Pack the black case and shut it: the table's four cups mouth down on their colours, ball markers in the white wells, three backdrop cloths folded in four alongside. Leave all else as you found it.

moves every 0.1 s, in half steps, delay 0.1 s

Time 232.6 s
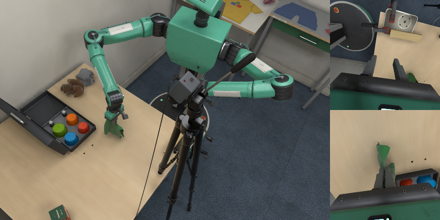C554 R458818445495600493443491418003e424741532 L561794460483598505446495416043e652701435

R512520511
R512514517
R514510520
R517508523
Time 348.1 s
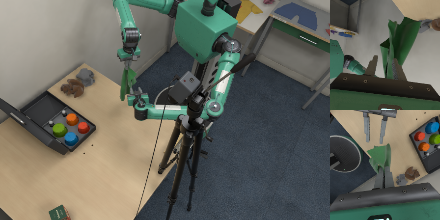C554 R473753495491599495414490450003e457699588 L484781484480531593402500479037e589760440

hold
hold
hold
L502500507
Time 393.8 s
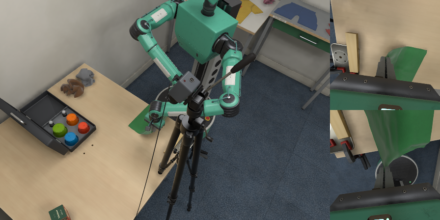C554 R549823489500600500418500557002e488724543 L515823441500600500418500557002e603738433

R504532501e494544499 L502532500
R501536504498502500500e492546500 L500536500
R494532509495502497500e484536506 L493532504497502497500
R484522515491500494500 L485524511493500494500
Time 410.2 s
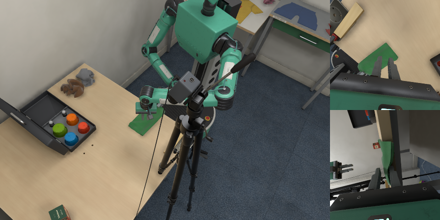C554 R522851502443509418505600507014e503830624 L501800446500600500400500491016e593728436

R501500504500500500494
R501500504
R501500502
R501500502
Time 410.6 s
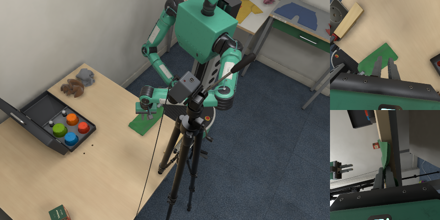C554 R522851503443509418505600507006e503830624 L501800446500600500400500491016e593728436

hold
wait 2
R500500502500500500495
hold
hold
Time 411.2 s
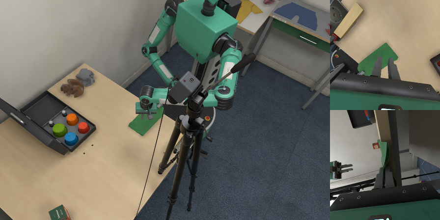C554 R522852503443509418505600507003e503830624 L501800446500600500400500491016e593728436

R501498502
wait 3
R500488500 L505498503500498500500
R498476500498498500500 L509498504500494500500
R497464497498496500500e478490497 L513496505498492500500
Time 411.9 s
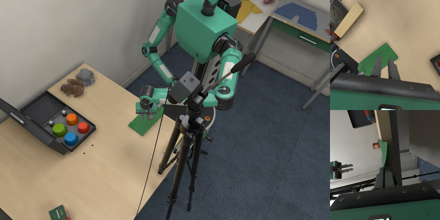C554 R522850503443509418505600507003e502830624 L502800446500600500401500490016e594728436

R495456495498494501500 L517496506498490500500
R495450495498494501500 L519496507500490500500
R495452495498494501500 L519498505500490500500
R494452492498494501500 L519498507500490500500
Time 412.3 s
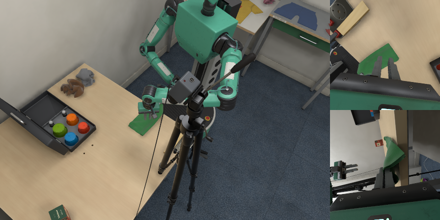C554 R521840501447507416504600506003e498828624 L506800447500600499402500483016e597728435

R492450492498494501500 L519498507500490500500
R490444489496492501500 L519496507500490500500
R489440487496490501500e466482489 L519496507500490498500
R486438482495490503500e463478484 L519496507500488498500
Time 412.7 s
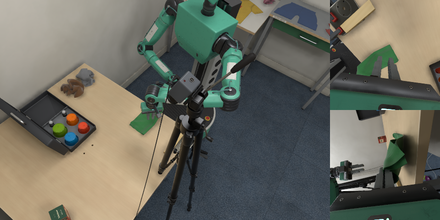C554 R519829499452505413503600504003e492825623 L510800447500600500403500475016e600727434

R484438482495490503500e465478485 L517498506500488500500
R484438482495490503500e467478485 L517498506500490500500
R484438482495490503500e465478485 L519496507500490500500
R482440481495490503500e465474485 L519496507500490500500
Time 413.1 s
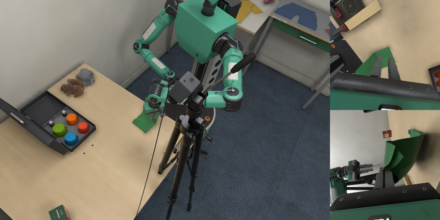C554 R515817494458502409501600502003e485821620 L513800448500600500405500468016e604727434

R480440481496488501500e460470486 L519496505500490500500
R480442481496482501500e451462492 L519498507500490500500
R479442478496476501500e443454496 L517498506500490500500
R479444478496474501500e439446497 L517496506500490500500
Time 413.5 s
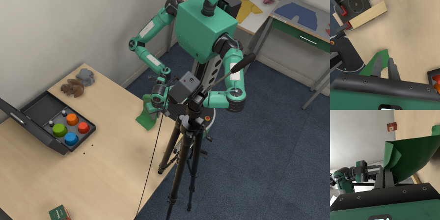C554 R511805489469499405500600499003e476814618 L517800449500600500408500461016e607727433

R477444478498474501500e441442498 L519496507500490500500
R478446480498474501500e443442498 L519498507500488500500
R476446480498474500500e447440499 L519498507500488500500
R474446481498474500500 L519498505500490500500
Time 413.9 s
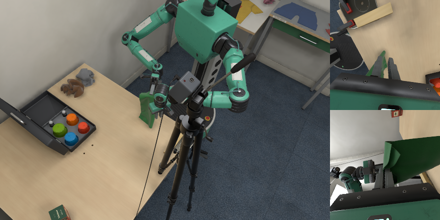C554 R506794484488497401500600497003e464801618 L521800450500600500412500453016e611727433

R473450483498474501500 L517496504500490500500
R478464488500470502500 L519496507500490500500
R487478495503468503500 L519496507500490500500
R490484498505466503500 L519496507500490500500
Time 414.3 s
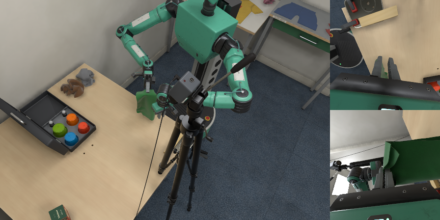C554 R502786481509498400499600498003e455789619 L525799451500600500415500447016e615727433

R492488500506466501500 L519498507500490500500
R489490501506466501500 L519498507500490500500
R489490503507464504500 L519498507500490498500
R489490503507464504500 L517496506500488498500
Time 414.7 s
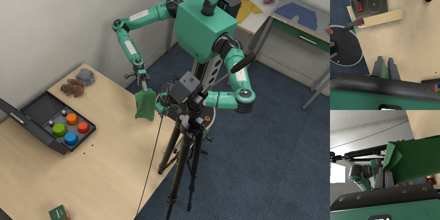C554 R500784481533502406498600502003e449779620 L528799452500600500419500441016e618727432

R489490503506468501500 L517496504500490500500
R495494503504480501500 L512498503500494500500
hold
R501498502 L501498502
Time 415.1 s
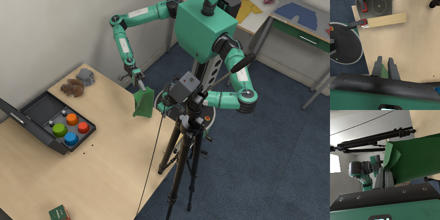C554 R498783481547506412496600505003e447773619 L530799452500600500422500437016e620727432

hold
hold
hold
hold
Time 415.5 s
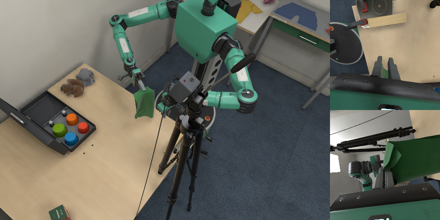C554 R498783481547506412496600505003e447773619 L530799452500600500422501437016e620727432

hold
R495494503502486500500 L505498503498498500500
R491490504505472503500 L507498504498496500500
R488488505507468504500 L505498503
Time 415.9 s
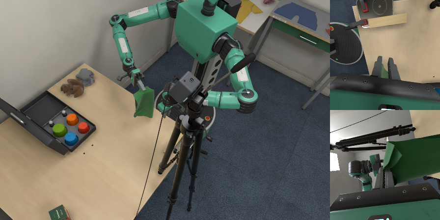C554 R497782481555507417495600506003e446770618 L531799452501600500423500436016e621727432

R488488505511472507500 L503498503
R488492505517482513500
R484492504522490520500
R484494506525496525500
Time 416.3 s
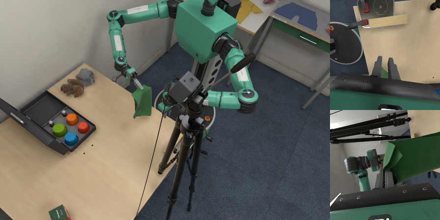C554 R494781482565521427486598516003e443757614 L531799452501600500423500436016e621727432

R482494506527498525500
R484494506527500525500
R482492506527498525500
R482492508527498525500
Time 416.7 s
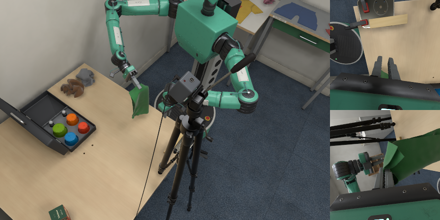C554 R491780483560545434469589533003e442734609 L531799452501600500423500436016e621727432

R482492508527498523500
R484492508527498523500
R484494508527500523500
R482494508525504523500
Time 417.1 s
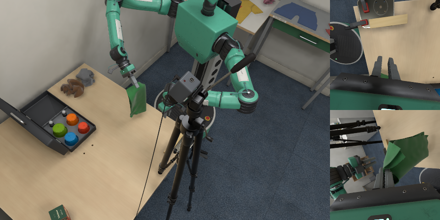C554 R487779484551566445455575549003e446714603 L531799452501600500423500436016e621727432

R481494510524508518500
R481496510521516514500
R482496508520524511500
R482496506518530509500
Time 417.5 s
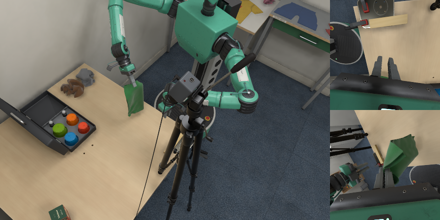C554 R483778485538579452455561564003e452700598 L531799452501600500423500436016e621727432

R484496506518530509500
R484498508519530507500
R481498510519528507500
R481498510516528508500
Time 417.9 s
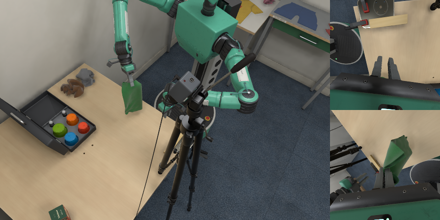C554 R479778486524587456468550580003e461687593 L532799452501600500423500436016e621727432

R481498510516530508500e535468474
R483498510518530509500e527480476 Le496494501
R481498512519530507500e522486477
R481496512519530507500e522488477
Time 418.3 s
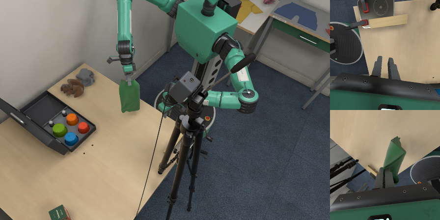C554 R475778488510593464484537591003e467681589 L532799452501600500423500436016e621726433

R483496510516528508500e518494476
R485498509515524508500e516496479
R490498508511518505500e511500482
R494498507
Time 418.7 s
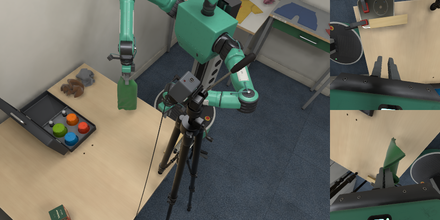C554 R472778489501596473499527596003e471679585 L532799452501600500423500436016e621726433

R499498504502504500500
hold
hold
hold
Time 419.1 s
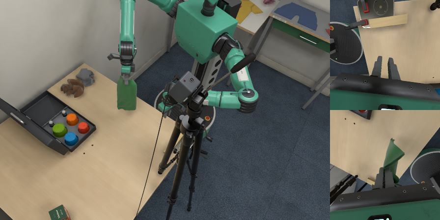C554 R472778489500597474500526597003e472679585 L532799452501600500423500436016e621726433

hold
R501498504
R500498506 L499498504
hold
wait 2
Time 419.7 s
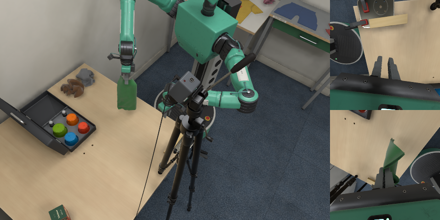C554 R472778489500596474500526596003e472678585 L531799452501600500423500436016e621726433

hold
hold
R499498504 L499498504
R498498508 L497498505 B501500502
R497498514 L496496509 B502500504
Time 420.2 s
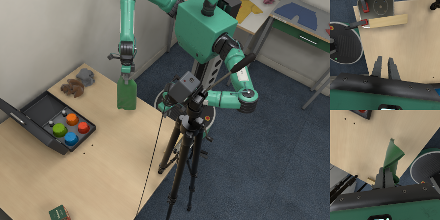C554 R472778490500597474500526597003e471678585 L531799452501600500423500436016e620726432

R498498518500502500500 L493498511500502500500 B503500506
R495498521500504500500 L490498514500504500500 B504500508
R493498527500506500500 L487498517500504500500 B505500510
R492498531500506500500 L486498521500504500500 B506500512
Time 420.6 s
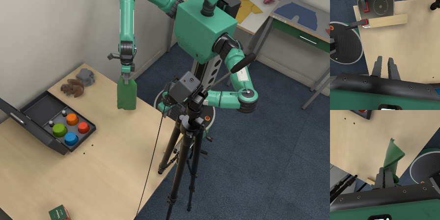C554 R472778490500596474500526596003e470677584 L531799452501600500424500435016e620726432

R491498535500506500500 L483498525500506500500 B507500514
R490498541500506500500 L483498527500508500500 B507500516
R489498543500506500500 L481498528500508500500 B508500517
R490498547500508500500 L478498532500508502500 B509500518
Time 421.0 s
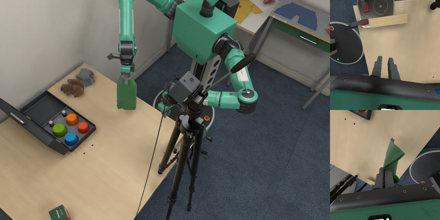C554 R472778490500596474500526596003e467674583 L531799452501600500423501436016e620726431

R487498550502508500500 L475498533500508502500 B510500520
R487500552502508500500 L475498535500508500500 B510500522
R486498556500510500500 L474498537500508500500e460492502 B511500523
R487498559500510500500 L474498539500510500500 B512500523
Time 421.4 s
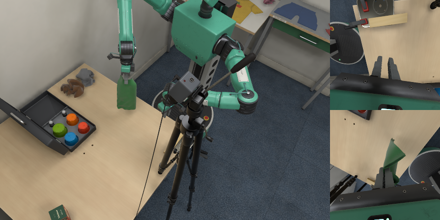C554 R472778490500597474500526597003e465670580 L531799453500600500423500436016e619725431

R485496560500510500500e487492542 L472496538500510500500 B512500524
R485498560502510500500e476500548 L472498538500510500500 B512500525
R485498560500510498500e468508554 L471498540500510500500 B512500525
R485498560500510500500e466512555 L471498540500510500500 B512500525
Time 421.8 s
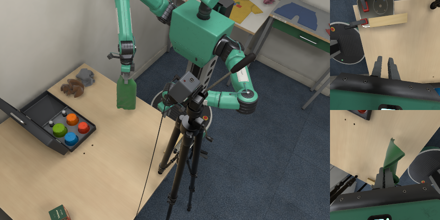C554 R471778490500597474500526597003e458668578 L531799452501600500423500436016e619724429

R484498562500510500500e465516557 L471498540500510500500 B512500525
R487498559500510500500e466518555 L472498538500510500500 B512500525
R487498559502510500500e466520555 L474498539500510500500 B512500525
R485498558502510500500e466522555 L474498539500510502500 B512500524
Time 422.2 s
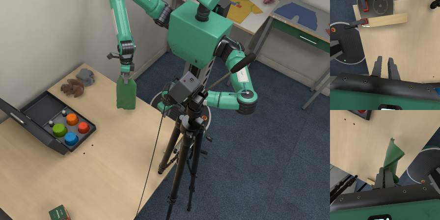C554 R471778490500596474500526596003e448671577 L531799453501600500423500436016e618724429

R486500556500510500500e466522555 L474500537500510502500 B511500523
R488500555500510500500e468524554 L475498535500508500500 B511500522
R489498551500508500500e471526550 L475498533500508500500 B510500521
R490496547500508500500e471526550 L478498532500508500500 B510500521
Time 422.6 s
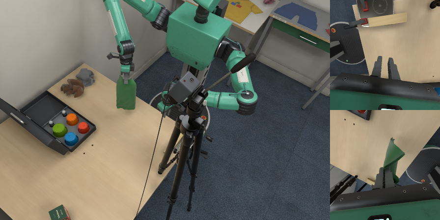C554 R471778491500597474501526597003e438675577 L530799453501600499423500436016e617724428

R491498545502508500500e472526545 L480498530500508500500 B509500519
R492498541502508500500e476526539 L483498529502506500500 B508500517
R492500539500506500500e478526538 L483498525502506500500 B508500516
R494498533500506500500e481522534 L486498521500506500500 B507500515
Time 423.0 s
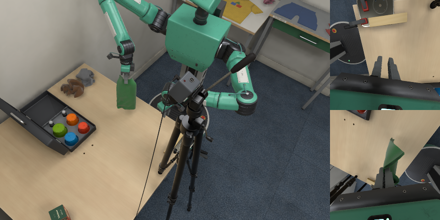C554 R471778490500597474501526597003e431680576 L530799453501600500424501436016e618724427

R495498530e484520529 L487500519500506500500 B506500513
R496498524500504500500e486518523 L490500516 B505500510
R497498520e489516518 L492498515500504502500 B504500508
R498498516500502502500e493512511 L495498511 B503500506
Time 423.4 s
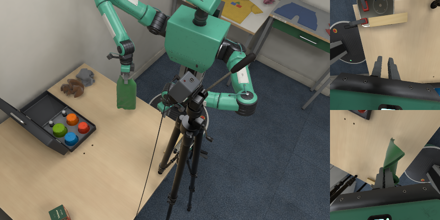C554 R471778490501596474501526596003e427684576 L530799453501600500424501436016e617724427

R501498513 L498498508 B502500504
R502496507500502500500
R501498502
hold
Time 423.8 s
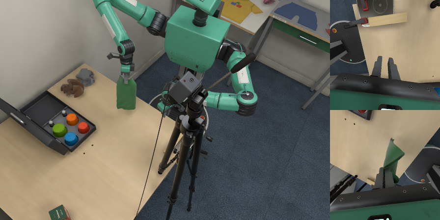C554 R471778490500596474500526596003e426685576 L530799453500600500423500436016e618724426

hold
hold
hold
hold
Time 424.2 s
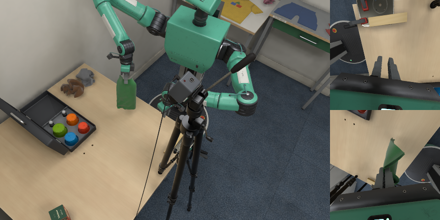C554 R471778490500596474501526596003e426685576 L530799453500600500423500436016e618724426

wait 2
R486496505500504500500e487522511
R467496508500508500500e472548528
R446496511500512500500e464570547
R433496514500514500500e464582555
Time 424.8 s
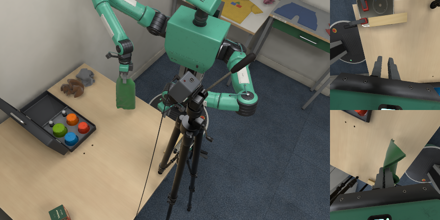C554 R466777491500597474504526596003e421694582 L530799453500600500423500436016e618724426

R428494515500516502500e470584554
R426492514501518502500e476578546
R429492513501518502500e482574541
R427492513500516500500e488566540
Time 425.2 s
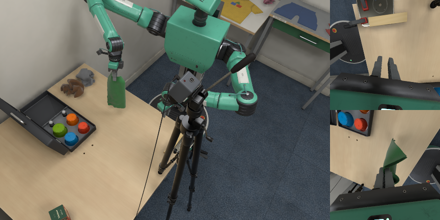C554 R451776494496597474515526595003e416711594 L530799453500600500423500436016e618724427

R428494515500516502500e492562533
R428494517500518502500e497552530
R428494517501516502500e498546526
R426494514500516500500e500536523
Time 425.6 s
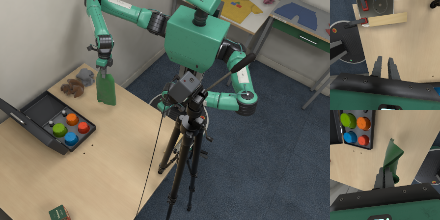C554 R435776497493597475526526593003e415723602 L530799453500600500423500436016e618724426

R428494515500514502500
R432496516500512502500
R432496516500510502500
R432496516498510501500
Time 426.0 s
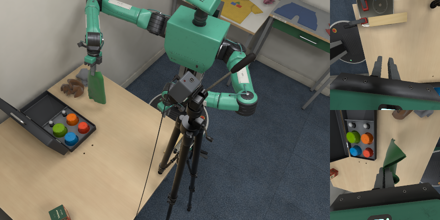C554 R420775500491597476535526590003e416728607 L530799453500600500423500436016e618724426

R434496516498510501500
R434498518498510501500
R432498518500508502500
R432498518500508502500
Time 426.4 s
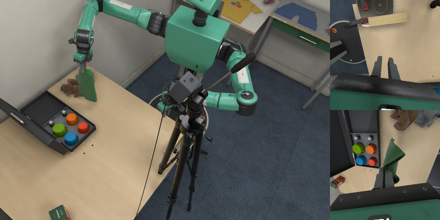C554 R405775504489596475541527587003e417732610 L530799453500600500423500436016e618724426

R432498516500510502500
R434498516497510503500
R434498518497508503500
R434498518498508501500
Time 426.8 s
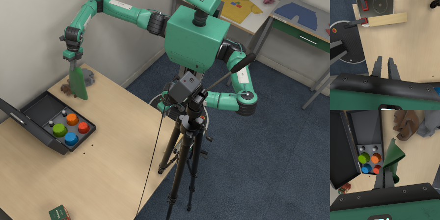C554 R390775507486596475546529584003e417733612 L530799453500600500423500436016e618724426

R434496518500510502500
R434496516500510502500
R434496516498508501500
R436498517498508501500
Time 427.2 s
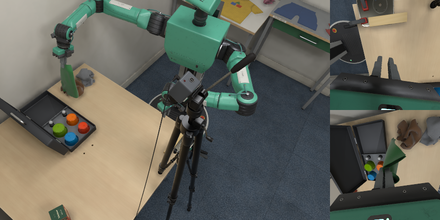C554 R375775511484596475551530581003e417733611 L530799453500600500423500436016e618724426

R445498515498508501500e499490489
R460496513500506502500e497484487
R480494507
hold
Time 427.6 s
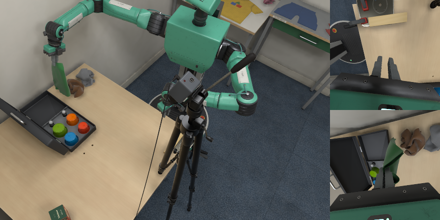C554 R364775513483595475554531578003e416731610 L530799453500600500423500436016e618724426

hold
hold
hold
hold
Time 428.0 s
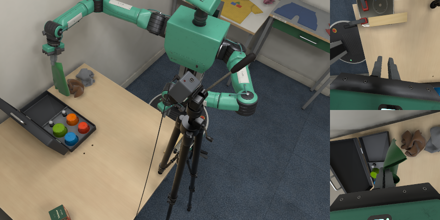C554 R364775513482595475554531578003e416731610 L530799453500600500423500436016e618724426

R504496499
R507496498
hold
hold
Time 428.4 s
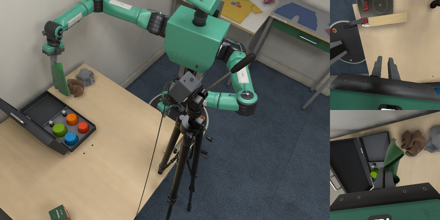C554 R365775513482595475554531578003e416731610 L530799453500600500423500436016e618724426

hold
hold
hold
hold
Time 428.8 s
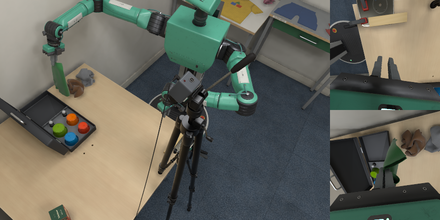C554 R365775513482595475554531578003e416731610 L530799453500600500423500436016e618724426

hold
hold
hold
hold
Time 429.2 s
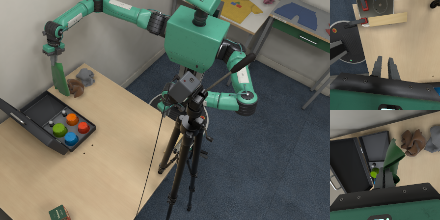C554 R365775513482595475554531578003e416731610 L530799453500600500423500436016e618724426

hold
hold
hold
hold
R498498493
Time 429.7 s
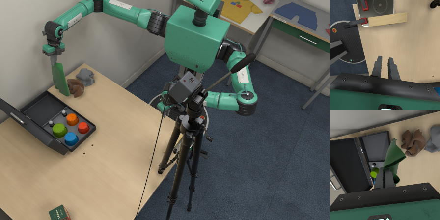C554 R365775513482595475554531578003e416731610 L530799453500600500423500436016e618724426

R490502483498502501500
R484508475
R479510470498500501500
R478510466497500503500
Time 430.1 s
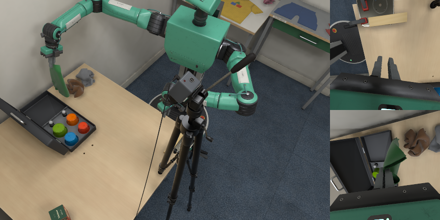C554 R361777508482595474554532578003e415728605 L530799453500600500423500436016e618724426

R478510466497500503500e491494461
R481512470497500503500
R484516475
R486518480495500503500
